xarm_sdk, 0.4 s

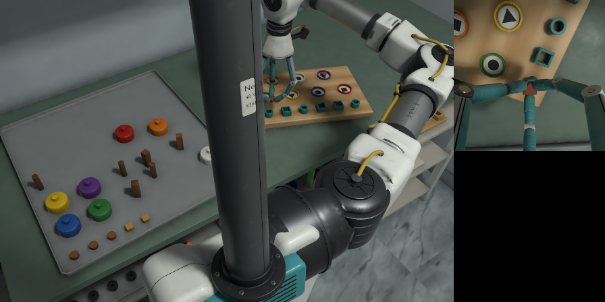R 547 -407 81, -1 1 -100, -88 48 1, 10, tips 0 -10 199, 10 6 199, -10 6 199. Base. Camera -164 134 836, 59 -33 -74, -49 -87 0
arm.set_servo_cartesian([546.8, -406.8, 80.7, 179.4, 0.1, -118.9])
arm.set_gripper_position(47)
arm.move_thumb(0.0, -10.2, 199.1)
arm.move_index(10.0, 5.6, 199.2)
arm.move_middle(-10.3, 6.2, 199.0)
base.move(0.0, 0.0, 0.0)

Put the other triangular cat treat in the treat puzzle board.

arm.set_servo_cartesian([577.6, -498.1, 59.7, 179.7, 0.1, -112.4])
arm.set_gripper_position(0)
arm.move_thumb(0.0, -7.0, 198.0)
arm.move_index(5.9, 2.8, 197.5)
arm.move_middle(-5.6, 3.3, 198.0)
base.move(0.1, -0.2, 0.0)
